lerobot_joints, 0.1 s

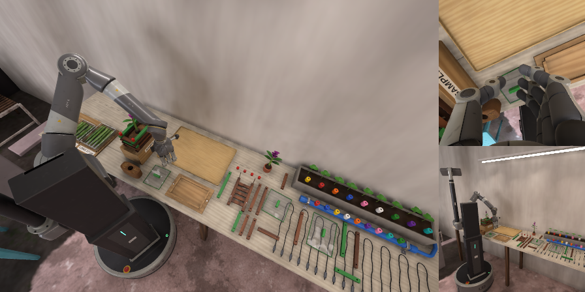R joints 42 56 -68 129 -91 -63 -134, -4 -404 126, 0 0 -100, -99 12 0, 24, tips 0 -25 176, 30 22 178, 0 22 178, -30 22 178. Torso joints 836. Base. Camera -635 -163 1139, 39 -43 -81, -68 -73 6
{"j1.pos": 41.8, "j2.pos": 55.9, "j3.pos": -68.0, "j4.pos": 128.6, "j5.pos": -90.8, "j6.pos": -62.9, "j7.pos": -133.9, "grip.pos": 16, "thumb_x.pos": 0.0, "thumb_y.pos": -24.7, "thumb_z.pos": 176.3, "index_x.pos": 30.3, "index_y.pos": 22.1, "index_z.pos": 178.2, "middle_x.pos": 0.0, "middle_y.pos": 22.4, "middle_z.pos": 178.4, "ring_x.pos": -30.3, "ring_y.pos": 22.1, "ring_z.pos": 178.0, "t1.pos": 835.8, "forward.pos": 0.0, "left.pos": 0.0, "turn_left.pos": 0.0}

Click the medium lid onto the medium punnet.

{"j1.pos": 41.9, "j2.pos": 55.8, "j3.pos": -68.0, "j4.pos": 128.6, "j5.pos": -90.8, "j6.pos": -63.0, "j7.pos": -134.0, "grip.pos": 16, "thumb_x.pos": 0.0, "thumb_y.pos": -24.5, "thumb_z.pos": 176.3, "index_x.pos": 30.3, "index_y.pos": 21.5, "index_z.pos": 178.1, "middle_x.pos": 0.0, "middle_y.pos": 22.0, "middle_z.pos": 178.3, "ring_x.pos": -30.3, "ring_y.pos": 22.3, "ring_z.pos": 177.9, "t1.pos": 835.9, "forward.pos": -24.6, "left.pos": 0.0, "turn_left.pos": 0.0}
